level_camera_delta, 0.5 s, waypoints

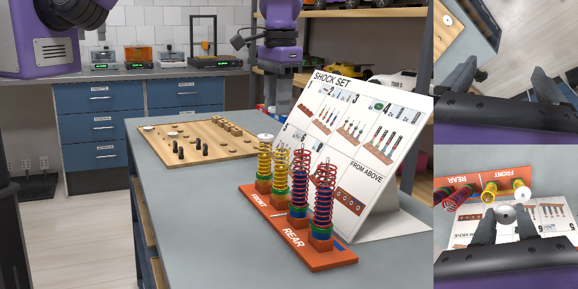R 124 176 789, 0 100 0, -37 -1 93, 36. L -464 67 1484, 0 100 0, -88 0 48, 94. Base. Camera 1220, 0 31 95, 100 0 0

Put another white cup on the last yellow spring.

R509512460499508499465 L500500500 B500500500
